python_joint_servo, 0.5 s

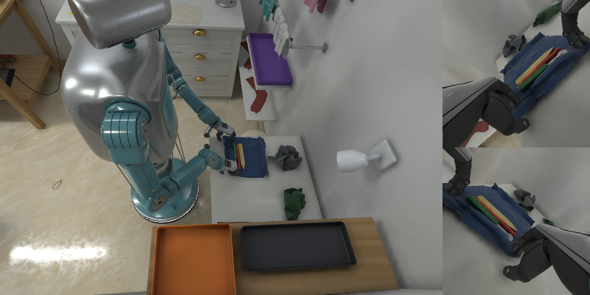R joints 5 18 -43 95 -16 -57 53, 383 -121 17, 0 0 -100, 100 0 0, 34, tips 15 22 125, 21 71 125, 4 71 125. L joints 12 16 -54 91 -17 -62 62, 384 77 17, 0 0 -100, -100 0 0, 34, tips 15 -22 124, 21 -71 125, 4 -71 125. Torso joints 367. Base. Camera 239 -595 1079, 10 50 -86, 99 -7 8
right.servo_j([0.087, 0.314, -0.746, 1.659, -0.274, -1.000, 0.927])
right.gripper.move(0.034)
right.move_thumb(0.015, 0.022, 0.125)
right.move_index(0.021, 0.071, 0.125)
right.move_middle(0.004, 0.071, 0.125)
left.servo_j([0.213, 0.278, -0.935, 1.589, -0.290, -1.082, 1.077])
left.gripper.move(0.034)
left.move_thumb(0.015, -0.022, 0.124)
left.move_index(0.021, -0.071, 0.125)
left.move_middle(0.004, -0.071, 0.125)
torso.move(0.367)
base.move(0.000, 0.000, 0.000)

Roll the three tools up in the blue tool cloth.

right.servo_j([0.094, 0.308, -0.747, 1.639, -0.269, -0.996, 0.924])
right.move_thumb(0.015, 0.022, 0.124)
right.move_index(0.021, 0.072, 0.126)
right.move_middle(0.004, 0.072, 0.126)
left.servo_j([0.213, 0.274, -0.935, 1.571, -0.294, -1.069, 1.081])
left.move_middle(0.004, -0.072, 0.125)
